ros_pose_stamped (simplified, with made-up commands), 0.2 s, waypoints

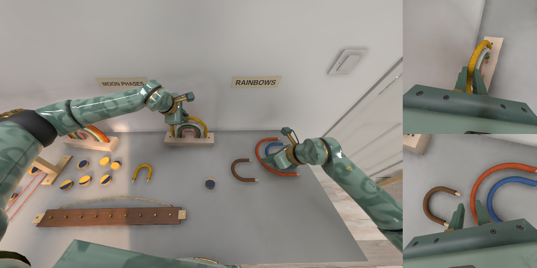R 507 -220 58, 38 33 -87, 65 -76 0, 26. L 593 148 168, 53 -26 -81, -85 -14 -51, 14. Base. Camera 160 12 553, 67 10 -74, 15 -99 0
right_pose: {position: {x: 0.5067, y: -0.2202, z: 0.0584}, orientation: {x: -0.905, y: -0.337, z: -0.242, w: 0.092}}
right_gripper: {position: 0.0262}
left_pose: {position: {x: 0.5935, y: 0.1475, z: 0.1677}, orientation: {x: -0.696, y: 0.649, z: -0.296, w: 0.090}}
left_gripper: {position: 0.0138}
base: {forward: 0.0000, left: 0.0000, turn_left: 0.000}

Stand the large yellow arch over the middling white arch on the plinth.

left_pose: {position: {x: 0.5930, y: 0.1473, z: 0.1631}, orientation: {x: -0.696, y: 0.648, z: -0.296, w: 0.091}}
left_gripper: {position: 0.0000}
base: {forward: -0.0001, left: 0.0000, turn_left: 0.000}
